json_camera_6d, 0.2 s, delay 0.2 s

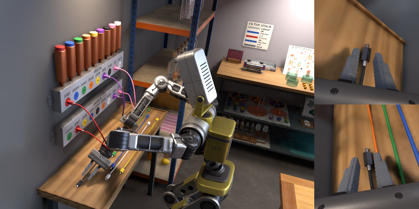R -183 121 1874, -15 10 98, 78 62 6, 24. L -337 341 1426, -58 74 -33, -78 -63 -5, 24. Base. Camera 1038, 10 -88 -46
{"right": {"position": [-0.183, 0.121, 1.874], "rotation": [0.603, -0.780, 0.168, 0.783, 0.619, 0.058], "gripper": 0.024}, "left": {"position": [-0.337, 0.341, 1.426], "rotation": [0.244, -0.232, -0.942, -0.778, -0.626, -0.048], "gripper": 0.024}, "base": [0.000, 0.000, 0.000]}

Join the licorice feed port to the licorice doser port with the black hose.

{"right": {"position": [-0.184, 0.124, 1.871], "rotation": [0.604, -0.779, 0.169, 0.782, 0.620, 0.061], "gripper": 0.024}, "left": {"position": [-0.339, 0.339, 1.427], "rotation": [0.242, -0.230, -0.943, -0.776, -0.629, -0.046], "gripper": 0.024}, "base": [0.000, 0.000, 0.000]}
